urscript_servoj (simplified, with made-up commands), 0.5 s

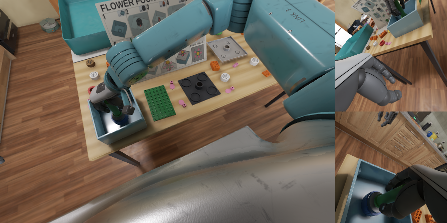R joints 102 19 -105 114 58 -50 46, 420 53 91, 4 -4 -100, 47 88 -1, 29, tips 15 25 124, 23 69 125, 6 69 125. L joints 44 102 -58 112 126 -39 -59, 381 419 82, 0 0 -100, -64 77 0, 10, tips 15 -29 124, 15 -64 126, 7 -43 74. Torso joints 256. Base. Camera 147 -26 490, 42 -19 -89, -41 -91 0
right: servoj([1.7743, 0.3253, -1.8300, 1.9900, 1.0070, -0.8651, 0.7993])
right: rq_move(178)
right: set_thumb([0.015, 0.025, 0.124])
right: set_index([0.023, 0.069, 0.125])
right: set_middle([0.006, 0.069, 0.125])
left: servoj([0.7647, 1.7733, -1.0054, 1.9560, 2.1906, -0.6870, -1.0294])
left: rq_move(229)
left: set_thumb([0.015, -0.029, 0.124])
left: set_index([0.015, -0.064, 0.126])
left: set_middle([0.007, -0.043, 0.074])
set_torso([0.256])
set_base([0.000, 0.000, 0.0000])

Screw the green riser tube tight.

right: servoj([1.6893, 0.3109, -1.7322, 1.6725, 1.8359, -0.8310, -0.6080])
left: servoj([0.7624, 1.7698, -1.0055, 1.9539, 2.1870, -0.6862, -1.0278])
left: rq_move(227)
left: set_index([0.016, -0.065, 0.126])
set_torso([0.257])
set_base([0.000, 0.000, 0.0001])
